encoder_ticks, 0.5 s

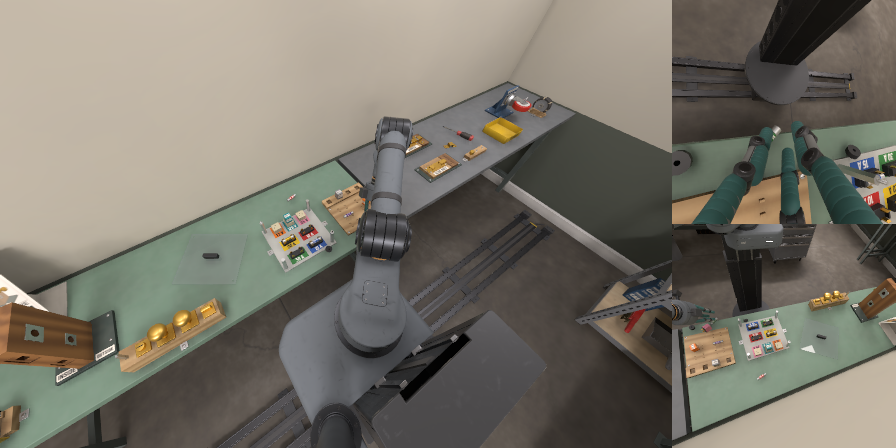R joints 45 -1 72 81 -17 71 -108, 365 -286 59, -36 41 -84, -56 62 55, 29. Torso joints 870. Base. Camera 0 128 885, 47 -32 -82, -56 -83 0
2563,2039,2862,2970,1853,2857,819,29,870,0,0,2048

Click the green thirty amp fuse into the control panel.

2558,2042,2941,2911,1858,2830,833,29,870,0,0,2048
